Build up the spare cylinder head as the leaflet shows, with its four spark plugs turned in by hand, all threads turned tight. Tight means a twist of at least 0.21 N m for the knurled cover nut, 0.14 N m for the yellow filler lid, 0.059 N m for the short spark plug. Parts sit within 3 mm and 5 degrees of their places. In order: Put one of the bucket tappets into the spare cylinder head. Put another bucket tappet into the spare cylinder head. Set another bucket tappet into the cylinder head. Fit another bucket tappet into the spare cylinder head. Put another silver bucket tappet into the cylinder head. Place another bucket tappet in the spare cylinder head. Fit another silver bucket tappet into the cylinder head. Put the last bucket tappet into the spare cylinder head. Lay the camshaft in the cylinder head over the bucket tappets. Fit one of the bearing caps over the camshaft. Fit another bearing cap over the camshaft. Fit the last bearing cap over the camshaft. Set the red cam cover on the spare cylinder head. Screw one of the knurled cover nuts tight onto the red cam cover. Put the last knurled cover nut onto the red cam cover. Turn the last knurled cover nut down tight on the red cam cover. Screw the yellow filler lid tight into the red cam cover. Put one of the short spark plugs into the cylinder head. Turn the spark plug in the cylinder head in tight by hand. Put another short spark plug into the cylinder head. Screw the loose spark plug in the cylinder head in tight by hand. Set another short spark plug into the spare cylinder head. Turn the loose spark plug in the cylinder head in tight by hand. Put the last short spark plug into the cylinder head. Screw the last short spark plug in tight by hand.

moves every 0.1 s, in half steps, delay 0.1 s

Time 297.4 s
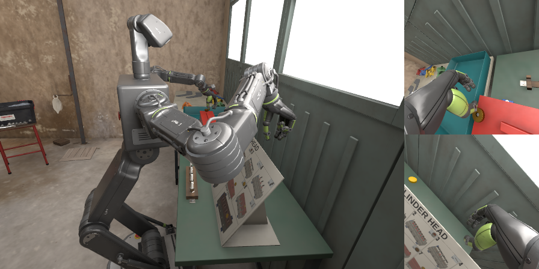C524 R561569409500600500594500534025t515527624i524567626m506567625r490540566l479539560e506546335 L516602597500600500429500429030t514471623i524426625m506426625r490459566l478461559e421546584

L488498476t504506501
L480498483t501507501
L476498492t499506501
L474500501t497506501
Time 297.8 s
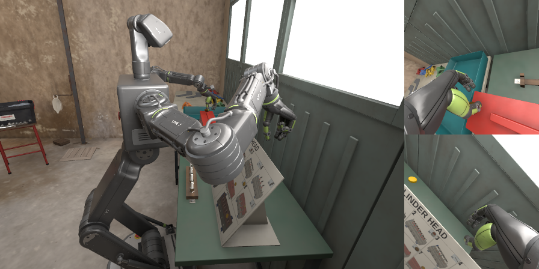C524 R561569408500600500594500534025t515527624i524567626m506567625r490540566l479539560e506546335 L513602592500600501429501429036t520477624i524426625m506426625r490459566l478461559e420546584

L477498511t495504501
L480498520t494502501
L487498525t493500500
L496498529t493497500
